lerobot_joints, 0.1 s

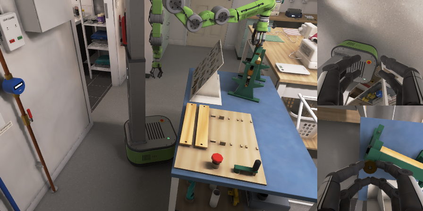R joints 3 49 42 19 126 141 -130, 678 -228 1109, 0 0 -100, -30 -95 0, 19, tips 19 -17 145, 18 18 145, -18 5 140, -18 -4 140. L joints 74 -1 -9 71 155 86 -88, 135 388 603, -6 -20 -98, 98 19 -10, 40, tips 18 28 147, 18 -27 147, -18 -27 147, -18 27 147. Torso joints 784. Base. Camera -296 -1485 1574, 20 80 -56, 97 -22 3
{"right_j1.pos": 2.9, "right_j2.pos": 48.5, "right_j3.pos": 42.0, "right_j4.pos": 18.8, "right_j5.pos": 125.6, "right_j6.pos": 140.7, "right_j7.pos": -130.0, "right_grip.pos": 15, "right_thumb_x.pos": 19.0, "right_thumb_y.pos": -17.1, "right_thumb_z.pos": 144.6, "right_index_x.pos": 18.4, "right_index_y.pos": 17.9, "right_index_z.pos": 145.3, "right_middle_x.pos": -18.4, "right_middle_y.pos": 5.2, "right_middle_z.pos": 140.4, "right_ring_x.pos": -18.4, "right_ring_y.pos": -4.4, "right_ring_z.pos": 140.0, "left_j1.pos": 74.5, "left_j2.pos": -1.5, "left_j3.pos": -8.8, "left_j4.pos": 71.0, "left_j5.pos": 154.8, "left_j6.pos": 86.3, "left_j7.pos": -88.2, "left_grip.pos": 31, "left_thumb_x.pos": 18.4, "left_thumb_y.pos": 28.2, "left_thumb_z.pos": 146.8, "left_index_x.pos": 18.4, "left_index_y.pos": -27.4, "left_index_z.pos": 146.8, "left_middle_x.pos": -18.4, "left_middle_y.pos": -27.4, "left_middle_z.pos": 146.8, "left_ring_x.pos": -18.4, "left_ring_y.pos": 27.4, "left_ring_z.pos": 146.8, "t1.pos": 784.4, "forward.pos": 0.0, "left.pos": 0.0, "turn_left.pos": 0.0}

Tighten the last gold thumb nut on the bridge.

{"right_j1.pos": 2.2, "right_j2.pos": 49.3, "right_j3.pos": 36.9, "right_j4.pos": 25.4, "right_j5.pos": 122.8, "right_j6.pos": 144.5, "right_j7.pos": -104.0, "right_grip.pos": 3, "right_thumb_x.pos": 18.2, "right_thumb_y.pos": 11.0, "right_thumb_z.pos": 129.5, "right_index_x.pos": 18.4, "right_index_y.pos": -23.8, "right_index_z.pos": 118.4, "right_middle_x.pos": -18.4, "right_middle_y.pos": -21.2, "right_middle_z.pos": 122.9, "right_ring_x.pos": -18.4, "right_ring_y.pos": 21.6, "right_ring_z.pos": 122.5, "left_j1.pos": 74.6, "left_j2.pos": -1.4, "left_j3.pos": -8.8, "left_j4.pos": 70.9, "left_j5.pos": 154.9, "left_j6.pos": 86.3, "left_j7.pos": -88.3, "left_grip.pos": 32, "left_thumb_x.pos": 18.4, "left_thumb_y.pos": 28.6, "left_thumb_z.pos": 146.9, "left_index_x.pos": 18.4, "left_index_y.pos": -27.7, "left_index_z.pos": 146.9, "left_middle_x.pos": -18.4, "left_middle_y.pos": -27.7, "left_middle_z.pos": 146.9, "left_ring_x.pos": -18.4, "left_ring_y.pos": 27.7, "left_ring_z.pos": 146.9, "t1.pos": 784.5, "forward.pos": -0.2, "left.pos": 0.0, "turn_left.pos": 0.0}
